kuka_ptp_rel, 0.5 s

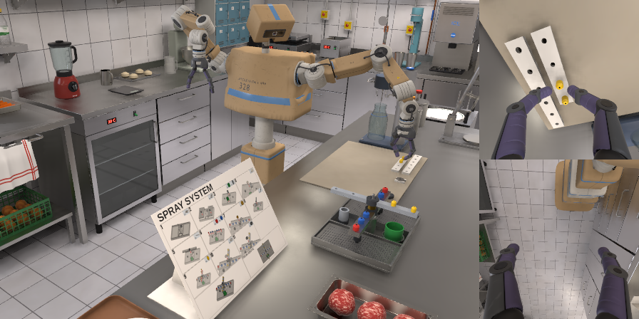R joints 149 26 -110 119 -71 49 92, 288 -192 289, 0 0 -100, 0 100 0, 126, tips 0 -74 146, 0 74 147. L joints 47 124 -92 88 -55 20 135, -19 708 54, -9 2 -100, -27 -96 0, 24, tips 0 22 146, 0 -19 146. Torso joints 550. Base. Camera 1810 1062 774, -76 -51 -40, -56 83 1

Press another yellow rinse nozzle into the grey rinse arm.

L: PTP_REL {A1 1.58, A2 -1.71, A3 -3.22, A4 -0.72, A5 2.08, A6 -1.16, A7 0.47}
L: GRIP(27.0)
